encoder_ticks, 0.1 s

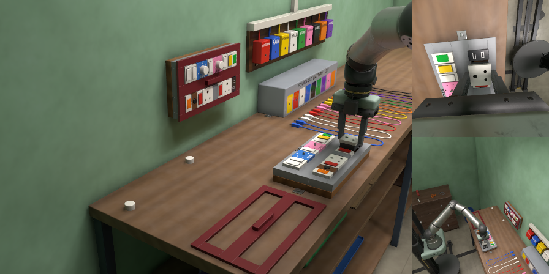R joints -19 51 -65 99 51 65 29, 529 -213 79, 1 0 -100, -100 0 -1, 45. Torso joints 433. Base. Camera 199 909 546, 55 -74 -39, -81 -59 -1
1829,2625,1312,3169,2628,2784,2378,45,433,0,0,2048

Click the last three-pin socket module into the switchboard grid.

1835,2634,1320,3167,2632,2777,2377,35,433,0,0,2048
